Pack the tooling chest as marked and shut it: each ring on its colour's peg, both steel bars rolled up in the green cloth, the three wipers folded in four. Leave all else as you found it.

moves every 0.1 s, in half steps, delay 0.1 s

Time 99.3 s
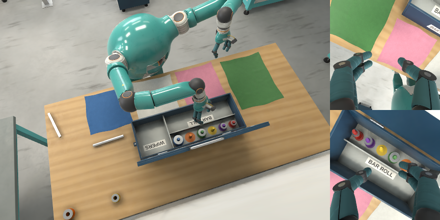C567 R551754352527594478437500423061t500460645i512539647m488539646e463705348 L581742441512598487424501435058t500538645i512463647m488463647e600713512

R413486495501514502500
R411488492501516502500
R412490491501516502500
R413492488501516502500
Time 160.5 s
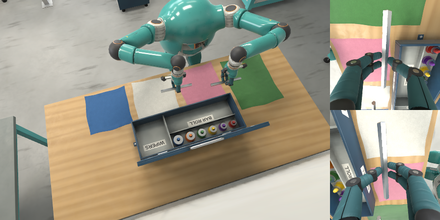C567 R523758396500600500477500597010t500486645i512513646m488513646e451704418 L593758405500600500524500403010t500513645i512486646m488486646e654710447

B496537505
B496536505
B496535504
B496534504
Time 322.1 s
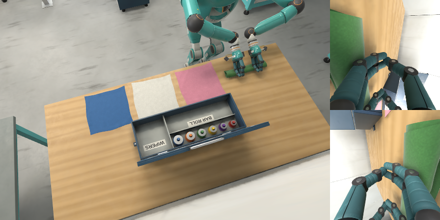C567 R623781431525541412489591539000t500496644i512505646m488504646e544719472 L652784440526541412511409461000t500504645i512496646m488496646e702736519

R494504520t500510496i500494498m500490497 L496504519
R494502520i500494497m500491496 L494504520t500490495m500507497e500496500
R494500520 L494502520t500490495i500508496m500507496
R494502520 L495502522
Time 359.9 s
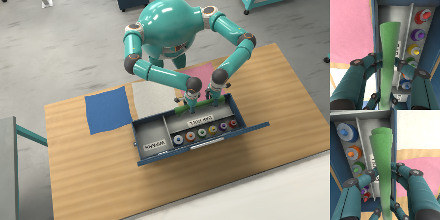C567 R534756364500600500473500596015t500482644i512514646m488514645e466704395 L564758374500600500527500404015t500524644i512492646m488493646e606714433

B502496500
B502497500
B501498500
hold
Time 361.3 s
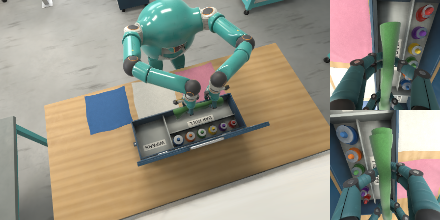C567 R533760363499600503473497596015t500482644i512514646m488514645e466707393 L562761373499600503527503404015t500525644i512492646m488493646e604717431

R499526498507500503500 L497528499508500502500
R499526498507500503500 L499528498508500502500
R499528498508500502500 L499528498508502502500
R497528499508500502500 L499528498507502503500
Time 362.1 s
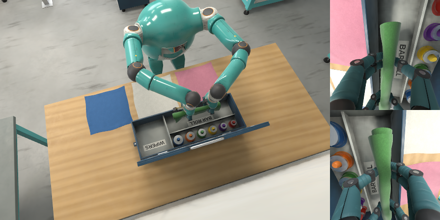C567 R532772362496599513473486595015t500482644i512514646m488514645e469714391 L562773372496599513527514405015t500524644i512492646m488493646e602724428

R503524486 L504524488
R505522485500500500500 L505522485
R505522482 L505522482
R503522483 L503522483
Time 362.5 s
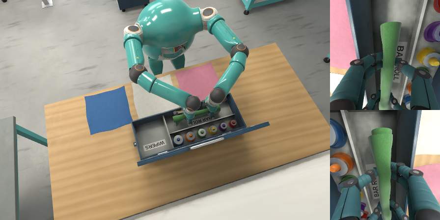C567 R533777359496599513473486595015t500482644i512514646m488514645e471718390 L563779369496599513527514405015t500525644i512492646m488493646e600726427

R503522486 L503522486
R502518489 L503518491
R501512494 L503512493
R501506497 L501506497
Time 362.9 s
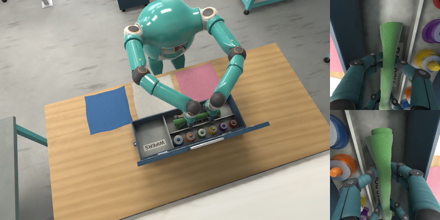C567 R534782356496599513473486595015t500482644i512513646m488514645e474721390 L563784366496599513527514405015t500525644i512492646m488493646e598729425

R500502500
hold
hold
hold
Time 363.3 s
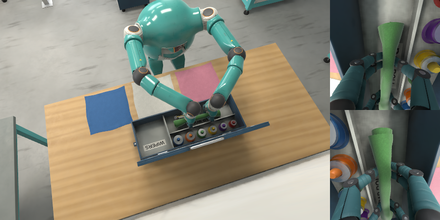C567 R534783356496599513473486595015t500482644i512513646m488514645e474722390 L563785365496599513527514405015t500524644i512492646m488493646e598730425

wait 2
R500500500 L500500500
R500502500 L500502500
R500506500 L500506500
R500508500 L500510500
R500508500 L500512500
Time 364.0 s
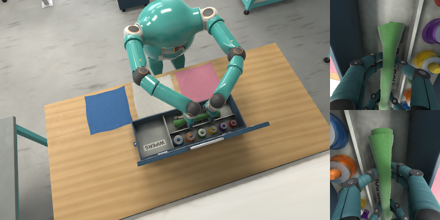C567 R534784356496599513473486595015t500482644i512514646m488514645e474722390 L563786365496599513527514405015t500524644i512493646m488493646e598730425

R500510500 L501512502
R499510503 L501512502
R499510503 L500512500
R500510500m500488496
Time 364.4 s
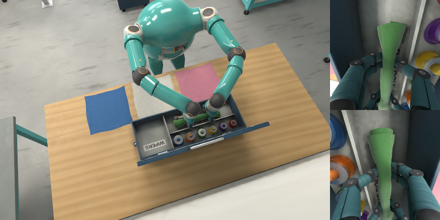C567 R534785356497599513473487595014t500482644i512513646m488513645e474723390 L563787366496599513527513405014t500524644i512493646m488493646e598731425

hold
hold
hold
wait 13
R500508500t500516494i500488495m500489496 L501510502t500484495i500512495m500512495
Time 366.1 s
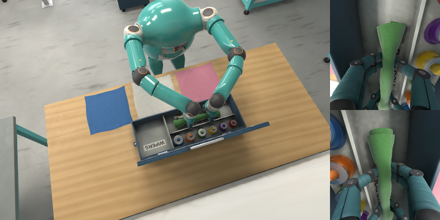C567 R534785356496599513473487595014t500482644i512513646m488513645e474723390 L563787366496599513527513405014t500524644i512493646m488493646e598731425

R499504503t500507497i500496498m500497499 L499506503t500491497i500502498m500501498
R498502504t500494500i500510500m500510501 L501504504t500501501i500486501m500485501
R498500504t500487501i500517501m500517502 L499502506t500508501i500478501m500478501
R499498503t500485501i500518500m500518501 Lt500510502i500477501m500477501
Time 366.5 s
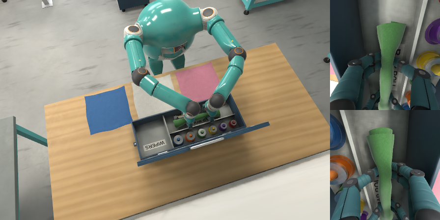C567 R534785357496599513473486595025t500477644i512520646m488520646e473722390 L563787367496599513527513405025t500525645i512483646m488483646e599731425

Rt500489501i500512500m500512500 L498498501i500485500m500485500
Rt500496500i500505500m500505500 Lt500503501i500494500m500494500
hold
Lt500499500m500499500
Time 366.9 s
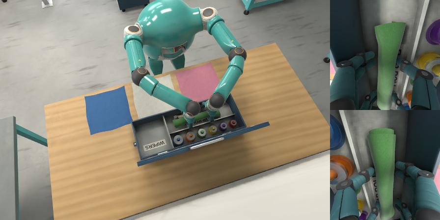C567 R534785357496599513473486595047t500467645i512531646m488532646e473722390 L563787367496599513527514405047t500533646i512469647m488469647e599731425

hold
Rm500499500
hold
hold
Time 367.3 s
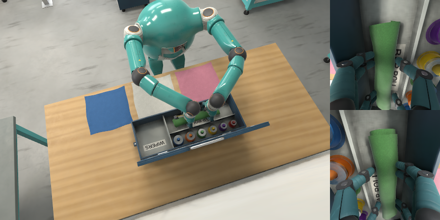C567 R534785357496599513473486595047t500467645i512531646m488531647e473722390 L563787367496599513527514405046t500532646i512469647m488469647e599731425

hold
hold
hold
R500492500 L500492500
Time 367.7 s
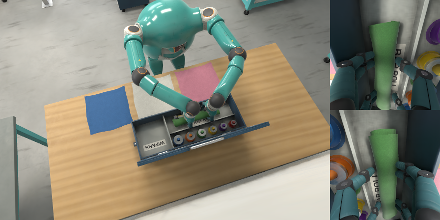C567 R534785357496599513473486595047t500467645i512531646m488531647e473722390 L563787367496599513527514405046t500532646i512469647m488469647e599731425

R500482500 L500482500
R500470500 L500470500499500498500m500499500
R500464500497500499500 L501464502497500499500
R499460503496500498500 L501460502497500499500
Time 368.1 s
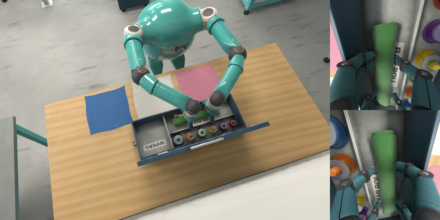C567 R534779357496599512473487595046t500467645i512531646m488531647e473719390 L563781367496599512527513404046t500532646i512469647m488469647e599728426

R499458503494500499500 L499458503496500498500
R499460503494500499500 L499458503493500497500
R499460503493500497500 L499460503492500498500
R499460503492500498500 L501460504492500498500
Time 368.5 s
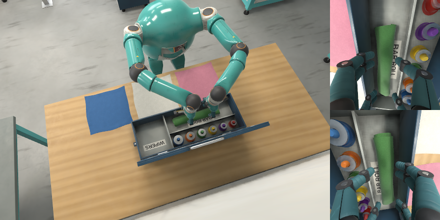C567 R534770358498600508473492596046t500467645i512531646m488531647e470714391 L563772367498600508527508404046t500532646i512469647m488469647e600723427

R499460503492500498500 L499460506493500497500
R499460506493500497500 L498460504492500498500
R499462506493500497500 L498462504492500498500
R499468503494500499500e494476509 L499468503494500499500
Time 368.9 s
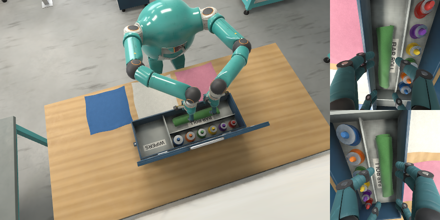C567 R533762358500600502473498596046t500467645i512531646m488531647e468709393 L563763368500600502527502404046t500532646i512469647m488469647e602718429

R499478503496500501500 L499478503497500499500
R500488500 L501490502
L500496500
hold
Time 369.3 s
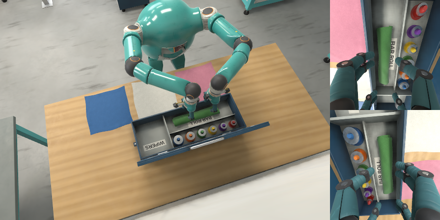C567 R533758359500600500473500596046t500467645i512531646m488531647e468706394 L563760368500600500527500404046t500532646i512469647m488469647e602716430

hold
B499500500
B491503499
B477507498
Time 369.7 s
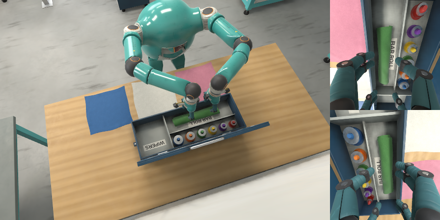C567 R533759359500600500473499596046t500467645i512531646m488531647e468707395 L563761369500600501527501404046t500532646i512469647m488469647e602716431

B463511497
L499494510497500499500 B457513497
B462512498
B476507499
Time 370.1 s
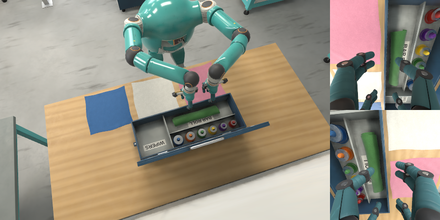C567 R532758376500600500474500596046t500467645i512531646m488531647e467707408 L562760385500600500526500403046t500532646i512469647m488469647e601716443

hold
hold
R498504494
hold
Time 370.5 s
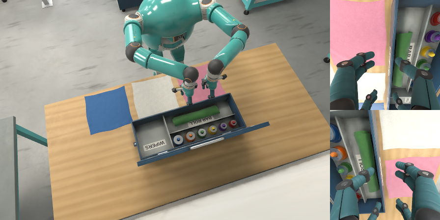C567 R532759378500600500474500596046t500467645i512531646m488531647e467706415 L561761388500600500526500403046t500532646i512469647m488469647e602716450

hold
hold
hold
hold
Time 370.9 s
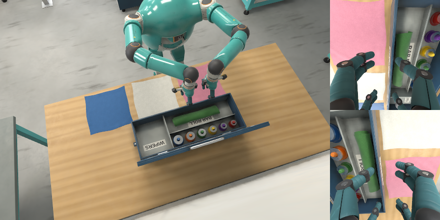C567 R532758379500600500474500596046t500467645i512531646m488531647e467707414 L562760388500600500526500403046t500532646i512469647m488469647e602716449

hold
R502500503500494500500t500502500i500498500m500498500 L498500508500506500500t500497500i500503500m500503500
R506502506500486500500t500504500i500495500m500495500 L498502518500514500500t500495500i500505500m500505500
R510502508501476502500 L497504528502522499500
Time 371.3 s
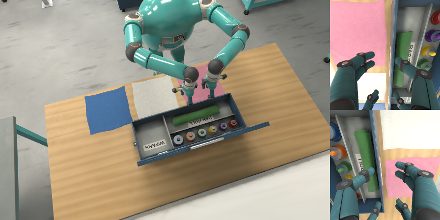C567 R532759379500600500469500595044t500469645i512530646m488529647e467707414 L561761390500600500521500402042t500530646i512471647m488470647e603716450

R511502509501470502500t500501500i500499500m500499500 L496504534502528499500t500496499
R512502511503468501500t500504500i500498500m500497500 L494504538503532501500t500499500m500502500
R512504511503468501500t500502500m500499500 L493504540503532501500
R512504511502468499500t500504499i500497499m500497499 L493504540503532501500
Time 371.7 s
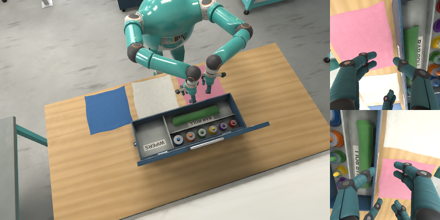C567 R535759381499600501451498587038t500472645i512527646m488526647e469707414 L560761397500600501502501400036t500527645i512474647m488474647e607717452

R512504511500468500500t500499500i500500501m500499500 L495502539503532501500
R512502511501468502500t500500501i500500501m500501500 L494502538502530499500
R512504511501468502500i500500501m500501501 L494504538502530499500
R514504510503468501500 L495504539503532501500
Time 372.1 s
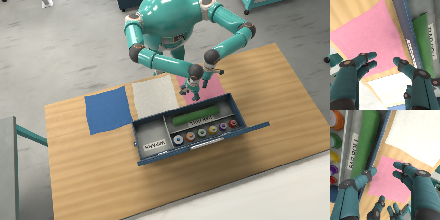C567 R538760384498600501429498570036t500473646i512526647m488526646e471709414 L558762407501600502475502403036t500527646i512474647m488474647e612717455

R515504512503468501500 L494504538503532501500
R518504512501470502500 L494506538502530499500
R518506512500468500500 L492508539502530499500
R520506513500468500500 L490508540503532501500
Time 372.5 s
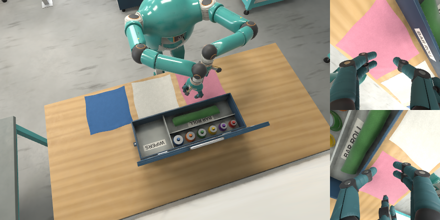C567 R541761386497600502416496554036t500473646i512526647m488526647e474710414 L557763414502600502456503410036t500527646i512474647m488474647e614718456

R522508515500468500500 L489508541503532501500
R524508515500468500500 L489510541500532500500
R526508514502468499500 L488512539500532500500
R526510514500468500500 L488512539500532500500
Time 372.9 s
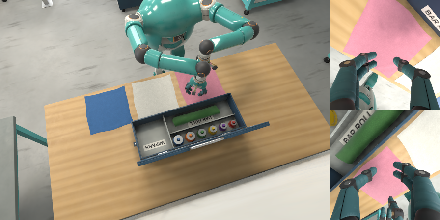C567 R546762390497600501404497529036t500473646i512526647m488526647e478711415 L554765424502600502433503426036t500527646i512474647m488474647e617720458

R526510514500468500500 L488512539500532500500
R530510516500468500500 L487512542502532499500
R529510515500468500500 L487512542502532499500e505498504
R529512515500468500500 L486512540500532500500
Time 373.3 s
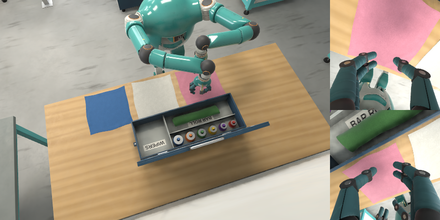C567 R552764393496600500400496508036t500473646i512526647m488526647e482713416 L552768432503600502419504441036t500527646i512474647m488474647e618721458

R529512515500468500500 L488512539501532502500
R530510516500468500500 L486512540503532501500
R529510515500470500500 L488512539500530500500
R522508512500476500500 L489510531500526500500
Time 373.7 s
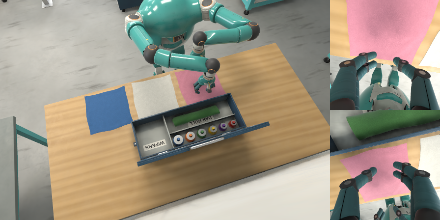C567 R559767396496600499402496482036t500473646i512526647m488526647e489715418 L549771442503600501406503465036t500527646i512474647m488474647e618721458

R515506509500482500500 L494508523500518500500
R509502503500490500500 L496504512500510500500
hold
R500500500
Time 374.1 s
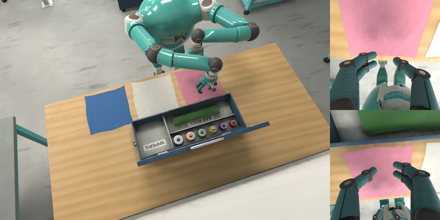C567 R561768398496600499404496473036t500473646i512526647m488526647e491716419 L548772445503600500404503473036t500527646i512474647m488474647e618722458

hold
R500502500 L500502500
R503510501 L502508499
R507520500 L503518501
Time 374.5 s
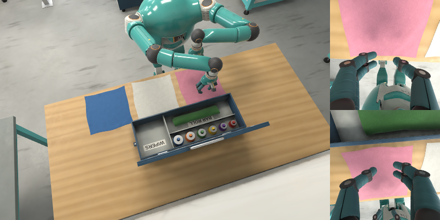C567 R561769398496600499404496473036t500473646i512526647m488526647e491716419 L548772444503600500404503473036t500527646i512474647m488474647e618723458

R513532498 L506528501
R516542499 L507536500
R516546499e517520503 L508540497
R515546497e517520503 L508542497
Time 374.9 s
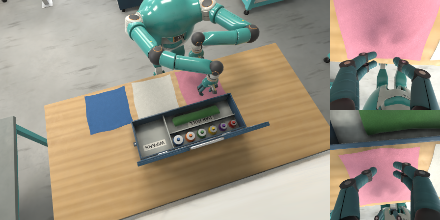C567 R564777397496600499404496473036t500473646i512526647m488526647e494720419 L549780444503600501404503473036t500527646i512474647m488474647e620727458

R515544497e517522503 L506540498
R514544500 L504538499
R509538499 L503534501
R504528499 L503526501
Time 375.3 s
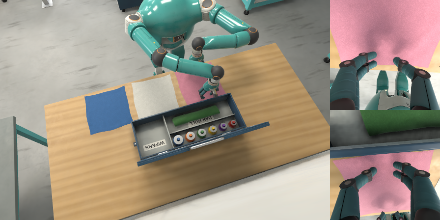C567 R567786397496600499404496473036t500473646i512526647m488526647e498725420 L550788444503600501404503473036t500527646i512474647m488474647e621732459

R500514500 L500514500
hold
hold
R500500500
hold
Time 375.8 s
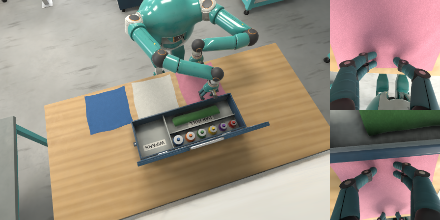C567 R567788397496600499404496473036t500473646i512526647m488526647e498726420 L550790444503600501404503473036t500527646i512474647m488474647e621733459

R500504500 L500502500
R500506500 L500506500
R500508500 L500508500
R500508500 L500508500
hold
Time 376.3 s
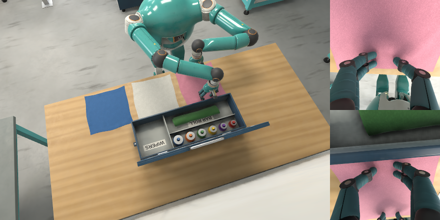C567 R567789397496600499404496473036t500473646i512526647m488526647e498727419 L550791444503600500404503473036t500527646i512474647m488474647e621734459

hold
Rt500505500i500495500m500495500 Lt500496500i500504500m500504500
Rt500506500i500494500m500494500 Lt500495500i500505500m500505500
Ri500494500 L503504501502500499500t500495500i500505500m500505500
Rt500506500i500494500m500494500 Lt500495500i500505500m500505500
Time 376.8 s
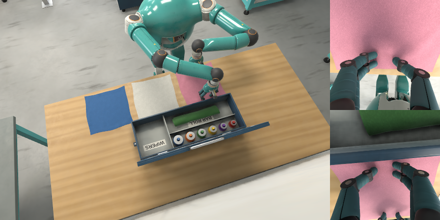C567 R567789397497600499404497473028t500477646i512522647m488522647e497727419 L550791444503600500404503473029t500524645i512477647m488477647e621734459

Rt500506500i500494500m500494500 Lt500495500i500505500m500505500
Rt500506500i500494500m500494500 Lt500495500i500505500m500505500
Rt500506500i500494500m500494500 Lt500495500i500505500m500505500
Rt500506500i500494500m500494500 Lt500496500i500505500m500505500
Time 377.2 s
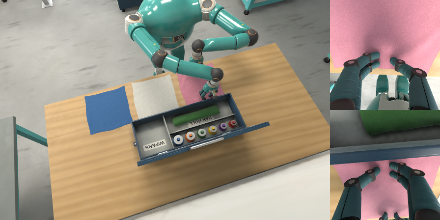C567 R567789397497600499404497473016t500482646i512515647m488516647e497727419 L550791444503600501404503473019t500518645i512482647m488483647e621734459

Rt500506500i500494500m500494500 L500504500t500496500i500505500m500505500
Rt500506499i500493499m500494499 Lt500496500i500505500m500505500
Rt500506499i500493499m500494499 Lt500496500i500505500m500505500
Rt500506500i500494500m500494500 Lt500496501i500505500m500505500
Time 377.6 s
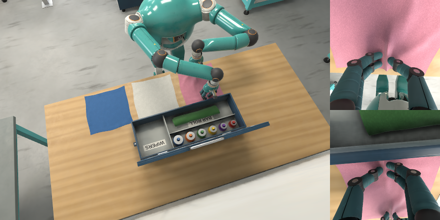C567 R567789397497600499404496473003t500488646i512509647m488509647e497727419 L550791444503600501404503473009t500513645i512488647m488488647e621734458

Ri500495500m500495500 Lt500496501i500505500m500505500
Rt500505500i500494500m500495500 Lt500496500i500505500m500505500
Rt500502499i500494499m500493499 Lt500495500i500506500m500505500
Rt500508497i500494497m500494498 Lt500495500i500506500m500506500
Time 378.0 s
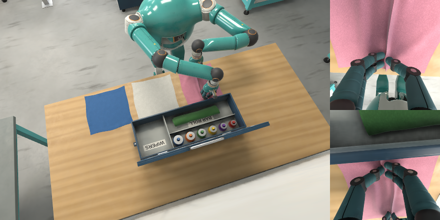C567 R567789397497600499404496473000t500490647i512506648m488506648e498727419 L550791444503600501404503473000t500509646i512493647m488493647e621734458

Rt500513494i500490495m500490496 Lt500499500i500507500m500506500
Rt500518492i500487494m500488494 Lt500498499i500503499m500502499
Ri500487494 Lt500492497i500507497m500507497
Lt500486494i500510494m500510495
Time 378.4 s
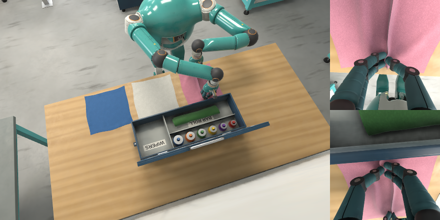C567 R567789397496600499404496473000t500491646i512504647m488504647e498727419 L550791444503600501404503473000t500509646i512496648m488495648e621734458

Lt500484493i500513494m500512495
hold
Lm500512495
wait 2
R500496500 L501496502
R500486500 L501486502
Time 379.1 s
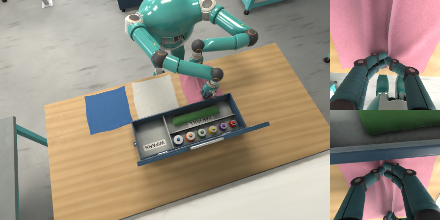C567 R567789397496600499404496473000t500491646i512504647m488504647e498727419 L550791444503600501404503473000t500507646i512496648m488496647e621734458

R502472499 L502474499
R502462499 L502464499
R503460501 L501462502
R503462501 L503462501e502468506
